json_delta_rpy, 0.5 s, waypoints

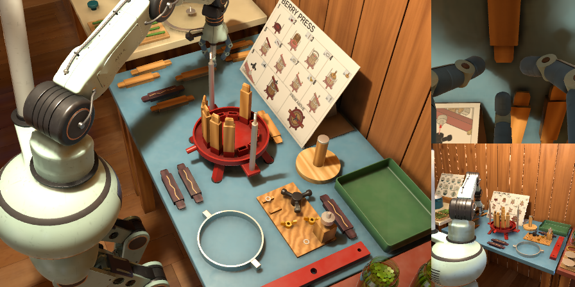R 529 368 53, 0 0 -100, 52 85 0, 40, tips 0 -28 146, 24 14 146, -24 14 147. Base. Camera -52 -915 1136, 28 62 -73, 91 -42 -1

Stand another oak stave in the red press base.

{"arm": {"position": {"x": 0.9, "y": -1.5, "z": -37.8}, "rotation": {"roll": 0.2, "pitch": -0.1, "yaw": 0.0}, "thumb": {"thumb_x": 0.0, "thumb_y": -0.1, "thumb_z": 0.0}, "index": {"index_x": 0.1, "index_y": 0.0, "index_z": 0.0}, "middle": {"middle_x": 0.6, "middle_y": 0.3, "middle_z": 0.1}}, "base": {"forward": -0.1, "left": 0.0, "turn_left": 0.0}}
